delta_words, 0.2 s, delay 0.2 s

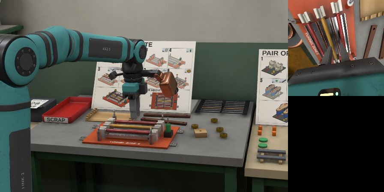R -53 522 1559, 0 100 0, 30 0 96, 25. Camera 598, -1 28 96, 100 4 0

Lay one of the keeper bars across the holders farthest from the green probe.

R right 82 up 1 away 91 cw 6 open 3
